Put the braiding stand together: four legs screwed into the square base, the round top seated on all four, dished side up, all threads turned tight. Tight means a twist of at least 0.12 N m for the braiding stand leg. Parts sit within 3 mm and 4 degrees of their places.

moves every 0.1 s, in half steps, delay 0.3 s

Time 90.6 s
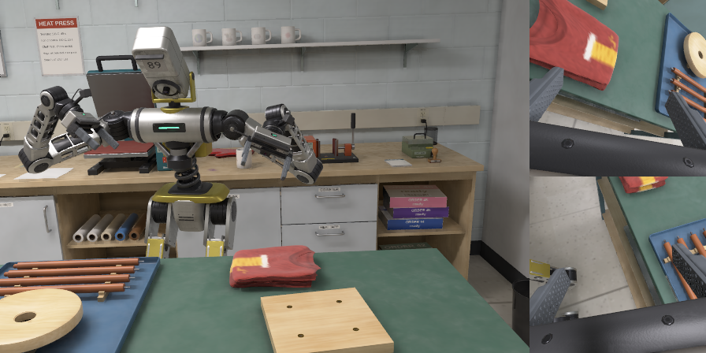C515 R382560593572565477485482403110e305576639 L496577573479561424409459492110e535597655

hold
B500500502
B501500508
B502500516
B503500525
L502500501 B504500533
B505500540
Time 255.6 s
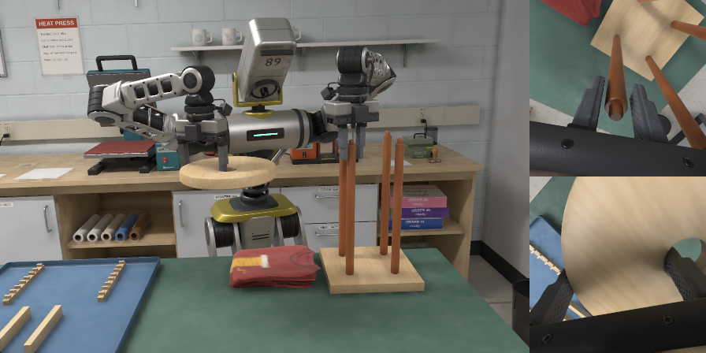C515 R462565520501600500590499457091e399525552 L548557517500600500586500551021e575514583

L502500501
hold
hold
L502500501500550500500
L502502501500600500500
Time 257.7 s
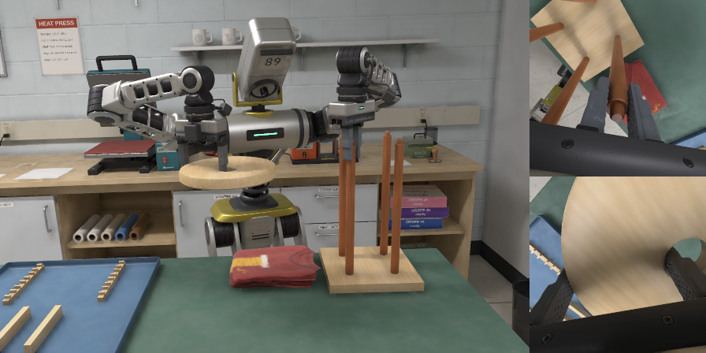C515 R462565520501600500590499457091e399525552 L547557516500600500420500440020e579524578

L501504503501574498500
L502502501500528500500
hold
hold
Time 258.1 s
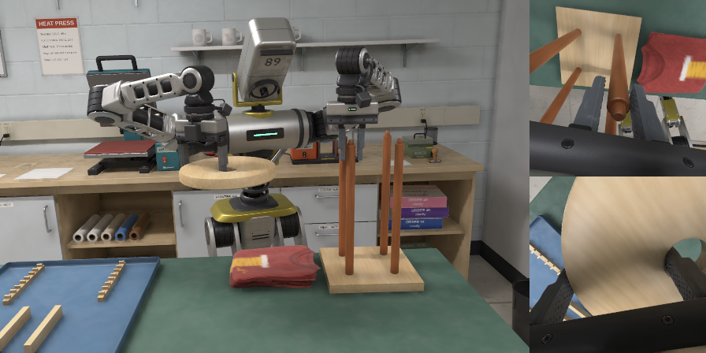C515 R462565520501600500590499457091e399525552 L548558517501600500402501518036e580526577

hold
hold
R500492500 L499496502e499490502
R500480500e502480501 L499484502e499478504
R502464501e502464501 L499468502e499466502
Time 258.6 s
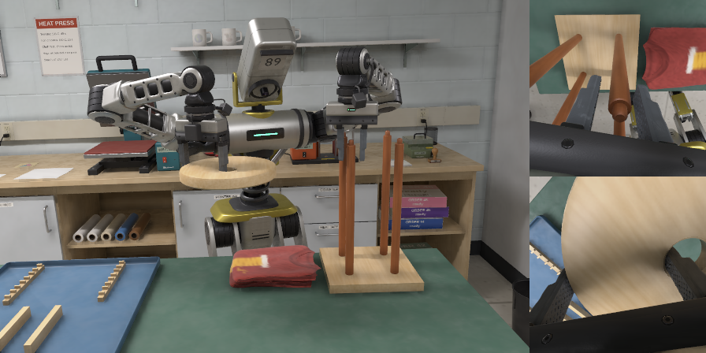C515 R462565520501600500590499457091e399525552 L548558517500600500403500523036e580527577

R502450501e503456499 L500454500e498458499
R500442500e503452499 L500444500e496452499
R500444500e502452501 L500446500e496452501
R500450500e502454501 L500454500e497456501
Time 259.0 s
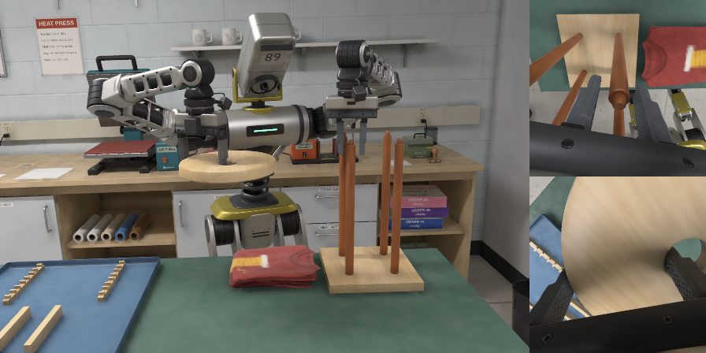C515 R463559520501600500590500457091e399519552 L548552517500600500403500523036e580520577

R500456500e502458501 L502460501e500458500
R500458500e501460498 L502462501e502460501
R501464503e499462497 L499468502e506462500
R501478503e498474499 L499482502e506474500
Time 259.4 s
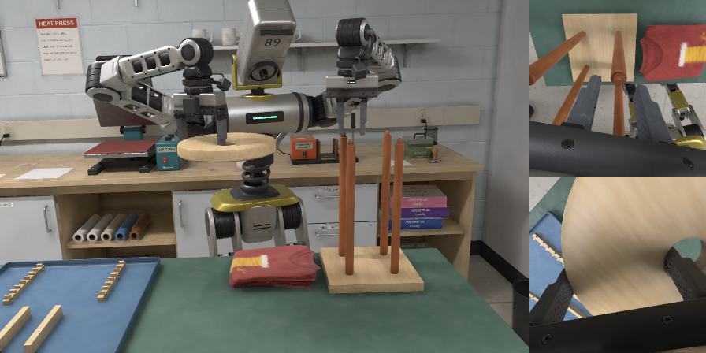C515 R462549520501600500590500457091e400511552 L548542517500600500403500523036e579513577

hold
hold
hold
hold
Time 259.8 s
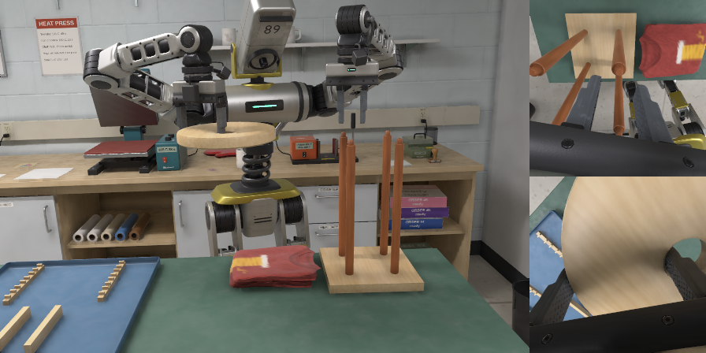C515 R463544520501600500590500457091e399504552 L548537517501600500403500523036e580505577

L501498503500494500500
L505500510497456501500
L514500521495414503504
L525500540493392508500e558492542
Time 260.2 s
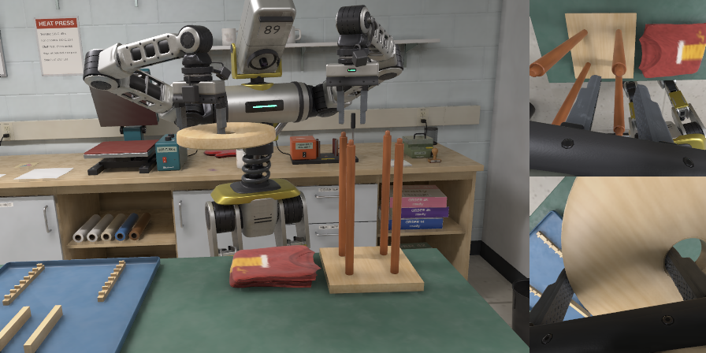C515 R463544520501600500590500457091e399504552 L548537517500600500403500523036e580505577

L534502556492388512508e576492563
L546502570491390516500e588500579
L552504578489390520503e589506595
R508494502 L553504583491390522500e583512605
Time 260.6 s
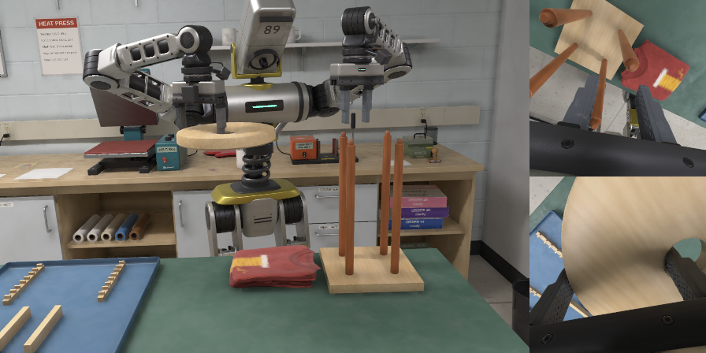C515 R462544520501600500590499457091e399504552 L551537523498600496408496461044e587505582

R518494504 L552502585493390527504e572520608
R532492506 L554502585496390530500e562526613
R543490510498500499500 L555504583497392535504e552536616
R557488512 L555502583498394537500e543546617
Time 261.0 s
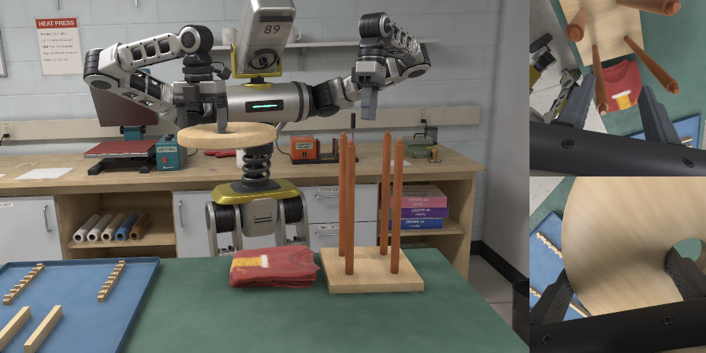C515 R463544520501600500590499457091e399503552 L562538539491598483466481408051e606505601

R568488516 L553504583501396540505e532556614
R580488518 L550506578501398547500e519564614
R588488521 L548508571499406548507
R591490519 L540516557489442541500
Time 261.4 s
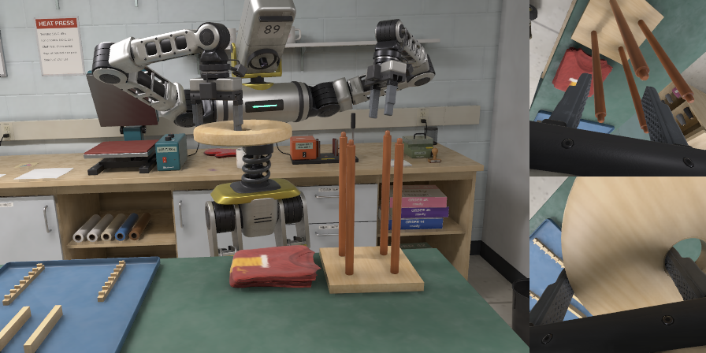C515 R474542522500600500590500457091e406500549 L574539557484594470547481414060e618513627

R591492519 L529524541476478528509
R591494519e582482493 L520534523465496522500
R591496519e585484496 L513538511457502522509
R592498520e584488500 L509542505455502523500
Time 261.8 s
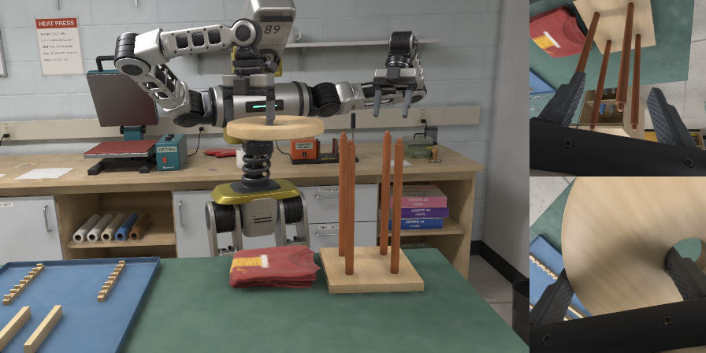C515 R492541526500600500590500457091e421495545 L583542571475585454588500452076e620529651

R590498521 L506544500456500524509e437584582
R588498521 L504546495456500525500e433582564
R587500518 L501546490454500525508e431578549
R587502518 L497550482455500523500e437574532
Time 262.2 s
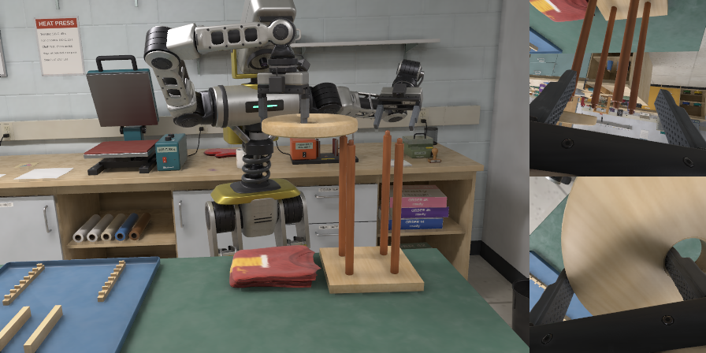C515 R512541530500600500590501457091e439492544 L586550573462562431588500452094e612548672

R582502519 L495552475455500523506
R573502516 L495548475460500520500e452568499
R563502512 L496542480465500518500e464552494
R549502510 L496532486475500513500e477534493
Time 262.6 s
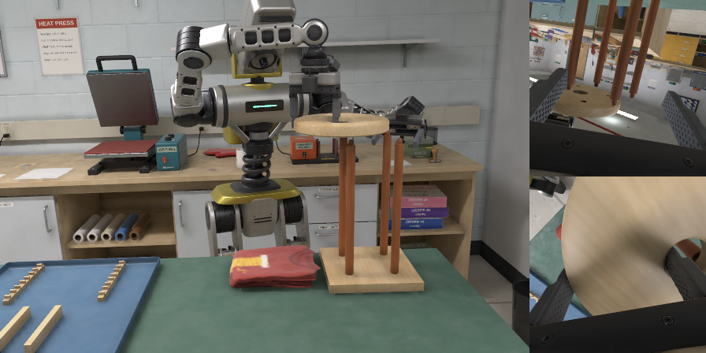C515 R533542535500600500590500457091e462494547 L586562569453523415588500452108e595569683

R539500509 L497520491485500508500e485524493
R528498505 L497508497
R518498504
R508498502 L499500502500500500500
